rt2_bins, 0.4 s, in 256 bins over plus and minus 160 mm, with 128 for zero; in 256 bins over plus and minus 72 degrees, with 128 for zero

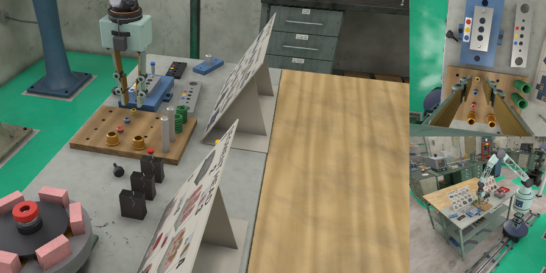R 636 -407 931, 0 0 -100, 1 -100 0, 36. Base. Camera -358 -855 1515, 81 18 -56, 23 -97 2

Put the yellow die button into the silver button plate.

0 128 128 107 128 128 128 203 128 128 128
